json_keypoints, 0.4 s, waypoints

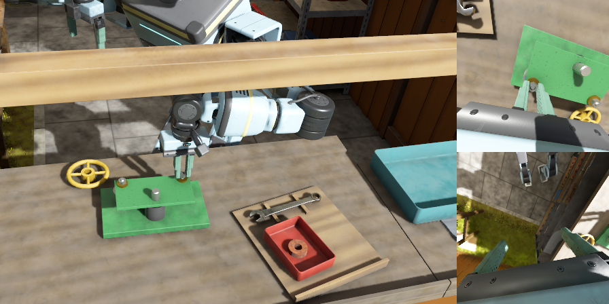R 347 -112 1124, 0 0 -100, 0 100 0, 110. L 441 352 971, 1 0 -100, 83 -56 1, 16. Base. Camera 1189 995 1848, -64 -44 -63, -62 78 10
{"right": {"points": [347.8, -112.2, 1244.1, 347.4, -176.9, 1123.9, 347.4, -46.9, 1124.2]}, "left": {"points": [440.1, 352.5, 1091.0, 456.4, 342.3, 971.2, 426.3, 362.6, 970.8]}, "base": [0.0, 0.0, 0.000]}

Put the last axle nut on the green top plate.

{"right": {"points": [347.7, -112.0, 1244.1, 347.3, -176.8, 1124.0, 347.3, -46.8, 1124.2]}, "left": {"points": [439.1, 352.5, 1089.9, 440.9, 342.3, 969.9, 440.3, 362.7, 969.9]}, "base": [-0.2, 0.0, 0.000]}
